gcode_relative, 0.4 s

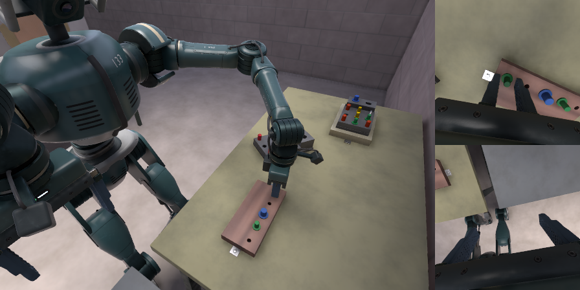R 339 -242 275, 0 0 -100, 0 -100 0, 110. L 516 179 43, 0 0 -100, 21 -98 -1, 27. Base. Camera 625 -264 582, -44 63 -64, 84 54 -5

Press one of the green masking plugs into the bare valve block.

T2 G91 G1 X0.0 Y-0.1 Z-3.2 A0.0 B0.0 C0.0 S0.0
